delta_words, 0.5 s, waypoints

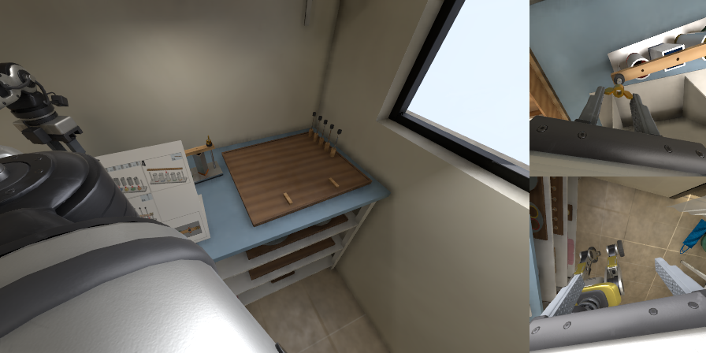R 292 135 -69, 0 100 0, 73 0 -68, 110. L -540 336 428, 0 100 -1, 100 0 -8, 41. Base. Head 43 44. Camera 542, 0 69 72, 100 0 0

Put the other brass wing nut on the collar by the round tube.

R right 0 L right 2 down 32 close 11 B500500500
